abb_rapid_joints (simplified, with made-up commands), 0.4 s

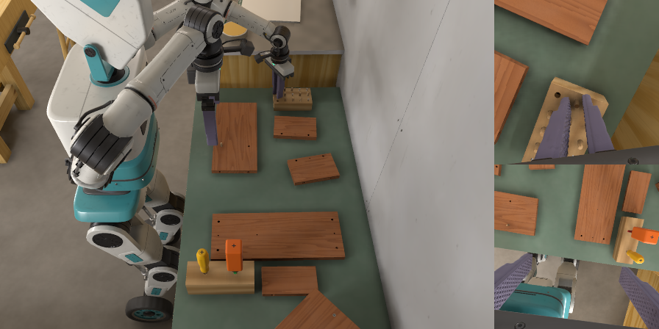R joints 155 31 -114 94 -36 102 -123, 342 -148 457, 0 0 -100, 0 -100 0, 128. L joints 99 47 -123 70 -75 68 -132, 548 390 54, 1 1 -100, -50 87 0, 18. Torso joints 368. Base. Camera 420 -864 1180, 0 62 -78, 100 -1 -1
T_ROB_R: MoveAbsJ [155.3,30.8,-113.9,93.9,-35.7,101.7,-123.4], v10, fine, tool0;
T_ROB_R: g_MoveTo 128.0;
T_ROB_L: MoveAbsJ [99.4,47.2,-122.8,70.0,-74.8,67.8,-131.8], v10, fine, tool0;
T_ROB_L: g_MoveTo 18.1;
Set_torso [367.8];
Set_base [0.0,0.0,0.0];

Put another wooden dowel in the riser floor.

T_ROB_L: MoveAbsJ [99.5,47.3,-122.8,70.1,-74.9,67.8,-131.8], v10, fine, tool0;
T_ROB_L: g_MoveTo 0.1;
